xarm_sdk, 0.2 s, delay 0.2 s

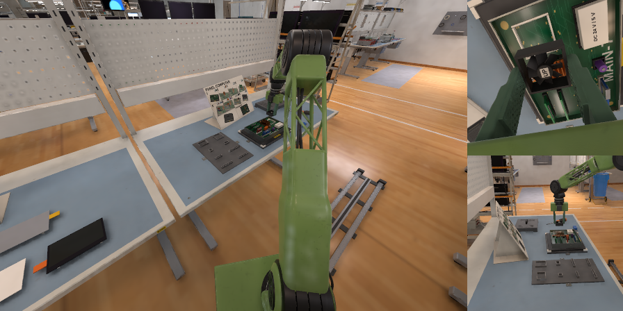R 973 -242 118, -1 1 -100, -89 -45 0, 49. Base. Camera 23 181 618, 74 -12 -66, -16 -99 0
arm.set_servo_cartesian([973.3, -242.1, 118.4, 179.8, 0.5, -63.3])
arm.set_gripper_position(397)
base.move(0.0, 0.0, 0.0)

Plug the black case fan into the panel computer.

arm.set_servo_cartesian([988.9, -251.5, 70.2, 179.8, -0.2, -59.5])
arm.set_gripper_position(319)
base.move(0.1, 0.2, 0.0)
